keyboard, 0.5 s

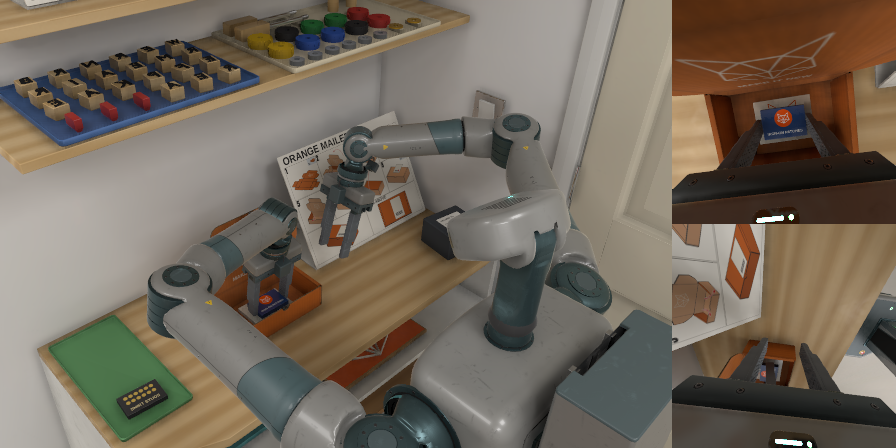R 12 938 1256, -20 96 -19, 69 0 -73, 60. L -140 1019 1149, -12 98 13, 73 0 68, 78. Base. Camera 1055, 1 57 82, 100 -2 0

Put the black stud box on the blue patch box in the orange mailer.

L> r6 z13
